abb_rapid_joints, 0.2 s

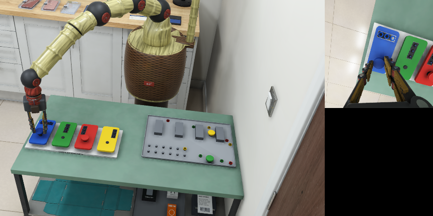R joints 33 64 16 43 0 57 -56, 713 -434 82, 0 0 -100, -40 92 0, 36. Torso joints 300. Base. Camera 1853 208 1220, -78 -6 -62, -14 99 9
MoveAbsJ [32.5,63.8,15.8,42.5,0.1,57.3,-56.2], vmax, fine, tool0;
g_MoveTo 35.9;
Set_torso [299.7];
Set_base [0.0,0.0,0.0];

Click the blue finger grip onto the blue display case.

MoveAbsJ [32.5,64.5,15.9,42.2,0.1,56.8,-56.2], vmax, fine, tool0;
g_MoveTo 27.5;
Set_base [0.1,0.0,0.0];
